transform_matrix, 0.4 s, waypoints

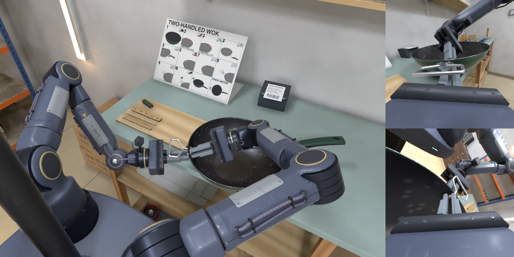R 434 -44 83, -52 78 -35, 25 53 81, 8. L 419 -18 67, 58 -81 -2, -80 -57 -19, 7. Base. Camera -97 -351 746, 64 38 -67, 51 -86 0
right matrix: -0.819 0.245 -0.519 0.434 -0.336 0.529 0.780 -0.044 0.466 0.813 -0.350 0.083; gripper: 0.008
left matrix: -0.140 -0.801 0.582 0.419 -0.124 -0.569 -0.813 -0.018 0.982 -0.186 -0.019 0.067; gripper: 0.007
base: 0.000 0.000 0.000

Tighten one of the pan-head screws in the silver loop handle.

right matrix: -0.649 0.551 -0.524 0.431 -0.103 0.619 0.779 -0.040 0.753 0.560 -0.345 0.081; gripper: 0.000
left matrix: 0.098 -0.870 0.482 0.420 0.027 -0.482 -0.876 -0.022 0.995 0.099 -0.024 0.070; gripper: 0.005
base: 0.000 -0.001 0.000
